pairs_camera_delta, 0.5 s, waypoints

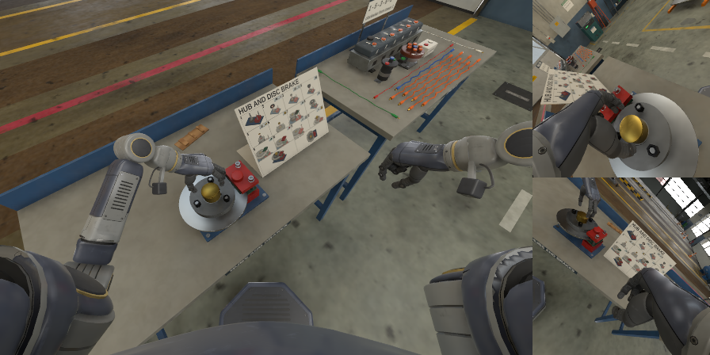R 309 7 526, 0 55 84, -71 -59 38, 7, tips 15 31 124, 15 63 125, 7 44 74, -10 40 66, -21 39 59. L -185 24 666, 1 55 84, -93 31 -19, 69, tips 15 -5 124, 24 -89 125, 6 -89 125, -10 -41 63, -22 -39 57. Base. Head 0 57. Camera 756, 0 -54 -84

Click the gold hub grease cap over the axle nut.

R: position x=+0 y=+0 z=+0 grip=+1 thumb thumb_x=+0 thumb_y=+0 thumb_z=+0 index index_x=+0 index_y=+0 index_z=+0 middle middle_x=+0 middle_y=+0 middle_z=+0 ring ring_x=+0 ring_y=+0 ring_z=+0 little little_x=+0 little_y=+0 little_z=+0 | L: position x=-4 y=+0 z=-3 rotation rx=+0.0 ry=-0.1 rz=-0.2 grip=-1 thumb thumb_x=+0 thumb_y=+0 thumb_z=+0 index index_x=+0 index_y=+0 index_z=-1 middle middle_x=+0 middle_y=+0 middle_z=+0 ring ring_x=+0 ring_y=+1 ring_z=+3 little little_x=+0 little_y=+0 little_z=+3
